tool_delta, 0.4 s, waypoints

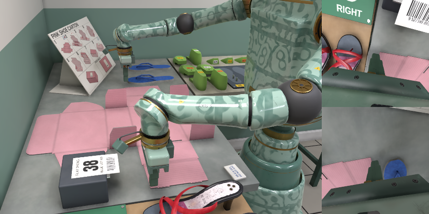R -151 491 1189, 1 100 0, -22 0 98, 0. L -3 491 516, 0 100 0, -21 0 98, 0. Base. Camera 534, 1 47 88, 100 -3 0

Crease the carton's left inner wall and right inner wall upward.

R433505524 L429500524
